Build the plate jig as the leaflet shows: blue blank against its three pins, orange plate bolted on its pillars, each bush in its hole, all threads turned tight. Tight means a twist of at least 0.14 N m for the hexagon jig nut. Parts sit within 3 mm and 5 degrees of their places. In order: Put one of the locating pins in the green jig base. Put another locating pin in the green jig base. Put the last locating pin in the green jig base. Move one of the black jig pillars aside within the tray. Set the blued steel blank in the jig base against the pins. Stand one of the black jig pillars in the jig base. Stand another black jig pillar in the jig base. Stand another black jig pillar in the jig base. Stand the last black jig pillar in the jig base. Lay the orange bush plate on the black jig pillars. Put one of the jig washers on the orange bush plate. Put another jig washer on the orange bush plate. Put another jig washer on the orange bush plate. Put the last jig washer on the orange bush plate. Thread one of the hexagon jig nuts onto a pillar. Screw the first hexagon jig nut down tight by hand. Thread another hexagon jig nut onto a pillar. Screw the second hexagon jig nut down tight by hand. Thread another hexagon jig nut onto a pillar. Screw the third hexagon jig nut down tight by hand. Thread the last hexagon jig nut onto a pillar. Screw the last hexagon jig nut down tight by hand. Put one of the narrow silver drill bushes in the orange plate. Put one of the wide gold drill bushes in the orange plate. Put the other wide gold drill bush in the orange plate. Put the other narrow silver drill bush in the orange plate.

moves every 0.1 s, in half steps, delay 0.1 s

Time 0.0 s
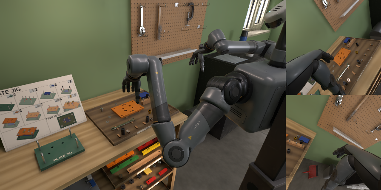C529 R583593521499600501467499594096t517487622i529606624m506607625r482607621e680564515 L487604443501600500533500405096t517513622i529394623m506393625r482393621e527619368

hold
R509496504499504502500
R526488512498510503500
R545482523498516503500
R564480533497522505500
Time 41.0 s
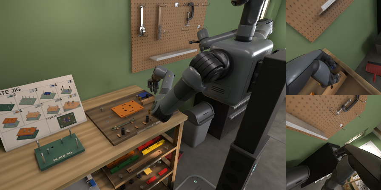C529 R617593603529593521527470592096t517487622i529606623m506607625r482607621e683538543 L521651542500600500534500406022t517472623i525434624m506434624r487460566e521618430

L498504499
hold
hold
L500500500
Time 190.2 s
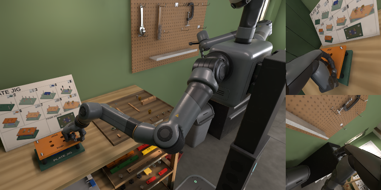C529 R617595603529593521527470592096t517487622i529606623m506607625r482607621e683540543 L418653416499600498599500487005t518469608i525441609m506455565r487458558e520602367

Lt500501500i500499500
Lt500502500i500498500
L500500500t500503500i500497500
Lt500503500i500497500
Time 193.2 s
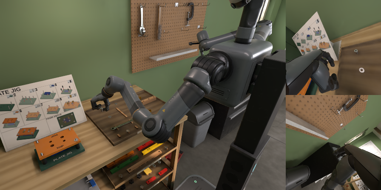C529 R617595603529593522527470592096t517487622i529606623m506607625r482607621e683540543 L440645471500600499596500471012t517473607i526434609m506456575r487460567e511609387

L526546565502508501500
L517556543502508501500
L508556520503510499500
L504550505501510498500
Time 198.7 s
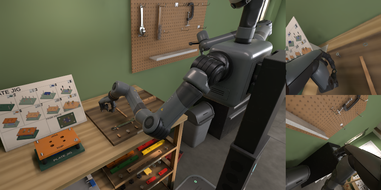C529 R617595603529593521527470592096t517487622i529606623m506607625r482607621e683540543 L444655484499600500591501458005t517470608i525441609m506455565r487458558e512613395

L445458432500496500500
L435472418501492498500e489470459
L431484416501490498500e491472463
L432492414500490500500e492476468
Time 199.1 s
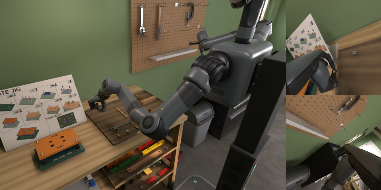C529 R617595603529593521527470592096t517487622i529606623m506607625r482607621e683540543 L432647470499600500593501462005t517470608i525441609m506455565r487458558e509608388

L431494416500492500500
L431492416500492500500
L431492416502492501500
L437494422502490501500
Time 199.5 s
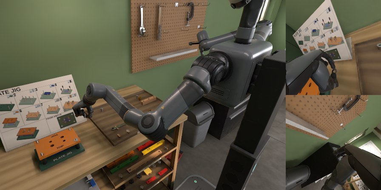C529 R617595603529593521527470592096t517487622i529606623m506607625r482607621e683540543 L417646451500600500595500468005t517470608i525441609m506455565r487458558e508603383

L444496429500490500500
L454498443500490500500
L463502454500492500500
L473506468500494500500
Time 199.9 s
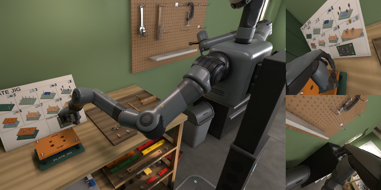C529 R617595603529593521527470592096t517487622i529606623m506607625r482607621e683540543 L405645437500600501597500475005t517470608i525441609m506455565r487458558e505599381

L482510476
L490510486
L496510495
L500510500
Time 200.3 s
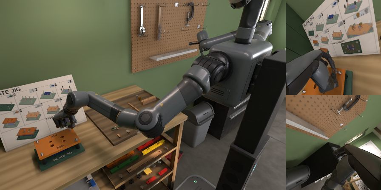C529 R617595603529593521527470592096t517487622i529606623m506607625r482607621e683540543 L402647433500600501597500477005t517470608i525441609m506455565r487458558e504599382

L500506500
L500502500
L500502500
hold
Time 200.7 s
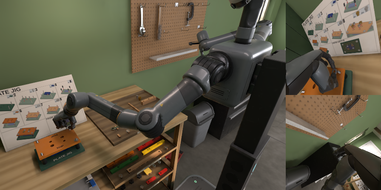C529 R617595603529593521527470592096t517487622i529606623m506607625r482607621e683540543 L402649433500600501597500477005t517470608i525441609m506455565r487458558e505599382

hold
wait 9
L502500504
L503502507
L503504509
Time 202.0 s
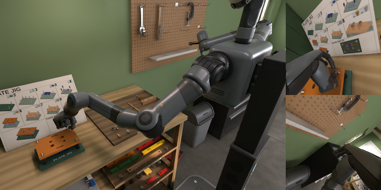C529 R617595603529593521527470592096t517487622i529606623m506607625r482607621e683540543 L402649433500600501597500477005t517470608i525441609m506455565r487458558e505599383

L503502509
L503502507
hold
L502504501
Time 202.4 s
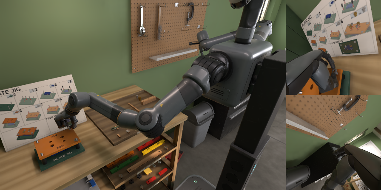C529 R617595603529593521527470592096t517487622i529606623m506607625r482607621e683540543 L403650435500600501597500477005t517470608i525441609m506455565r487458558e505600383

L500508500
L500510500
L500510500
L500512500
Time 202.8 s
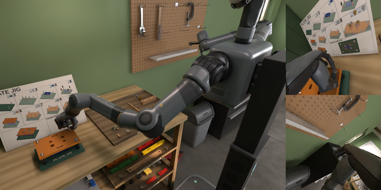C529 R617595603529593521527470592096t517487622i529606623m506607625r482607621e683540543 L403651435500600501597500477005t517470608i525441609m506455565r487458558e505600384

L502512501
L500508500
L500506500
hold
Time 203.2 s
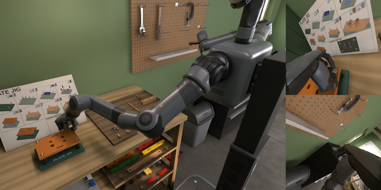C529 R617595603529593521527470592096t517487622i529606623m506607625r482607621e683540543 L403653435500600501597500477005t517470608i525441609m506455565r487458558e505601384

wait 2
Lt500498499i500502499
Lt500499500i500501500
Lt500501500i500499500
Lt500502500i500498500
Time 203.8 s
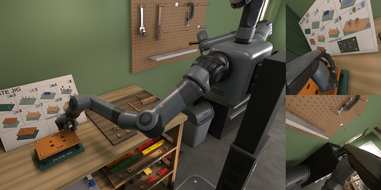C529 R617595603529593521527470592096t517487622i529606623m506607625r482607621e683540543 L403653435500600501597500477005t517470608i525441609m506455565r487458558e505601384

Lt500503500i500497500
Lt500506501i501492500m500501504r500501503
Lt500503500m500501507r500501505
Lm500501507r500501506
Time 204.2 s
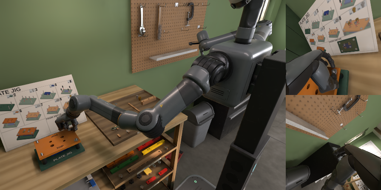C529 R617595603529593521527470592096t517487622i529606623m506607625r482607621e683540543 L403653435500600501597500477011t517473608i525437609m506455566r487458559e505601384

Lm500500505r500501505
Lm500500503
Lm500500502
Lr500500501
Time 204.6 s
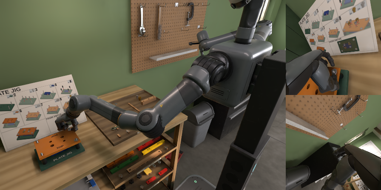C529 R617595603529593521527470592096t517487622i529606623m506607625r482607621e683540543 L403653435500600501597500477014t517475608i526433609m506456574r487460566e505601384

Lm500500501
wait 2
L503482499t500499499i500502499
L504464501t501496499i500504498m500500498r500500498
L519450503t500499500i500501500m500499500r500501500e506484473
L542448509500498500500t500497500i500502500m500500499r500500499
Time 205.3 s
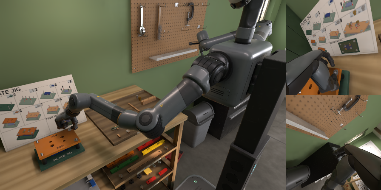C529 R617595603529593521527470592096t517487622i529606623m506607625r482607621e683540543 L403650435500600501597500477012t517473607i526435608m506456574r487460566e505600383

L570460513500494500500t500501501i500499501m500500501r500500501
L592480518500490500500
L602496520500490500500
L602504520498488499500
